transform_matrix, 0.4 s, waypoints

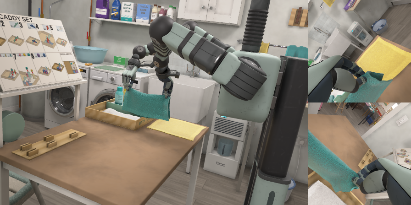R 566 -226 195, 0 -1 -100, 16 99 -1, 0, tips 17 40 101, 14 52 105, 5 44 103, -8 36 47. L 365 -202 194, -1 2 -100, 16 99 1, 0, tips 13 -38 102, 17 -50 105, 4 -52 105, -11 -45 102. Base. Camera 136 1018 480, 22 -94 -25, -96 -26 12
right matrix: -0.987 0.162 -0.001 0.566 0.162 0.987 -0.010 -0.226 -0.001 -0.010 -1.000 0.195; gripper: 0.000; thumb: 0.017 0.040 0.101; index: 0.014 0.052 0.105; middle: 0.005 0.044 0.103; ring: -0.008 0.036 0.047
left matrix: -0.987 0.161 -0.009 0.365 0.161 0.987 0.015 -0.202 0.011 0.014 -1.000 0.194; gripper: 0.000; thumb: 0.013 -0.038 0.102; index: 0.017 -0.050 0.105; middle: 0.004 -0.052 0.105; ring: -0.011 -0.045 0.102
base: 0.000 0.000 0.000

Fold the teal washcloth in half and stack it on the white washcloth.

right matrix: -0.987 0.162 -0.001 0.567 0.162 0.987 -0.009 -0.227 0.000 -0.009 -1.000 0.194; thumb: 0.018 0.066 0.085; index: 0.016 0.033 0.097; middle: 0.004 0.032 0.096; ring: -0.008 0.035 0.048
left matrix: -0.987 0.161 -0.010 0.366 0.161 0.987 0.015 -0.203 0.012 0.013 -1.000 0.194; thumb: 0.017 -0.065 0.084; index: 0.017 -0.030 0.095; middle: 0.004 -0.041 0.100; ring: -0.011 -0.046 0.102
base: 0.086 -0.061 0.003
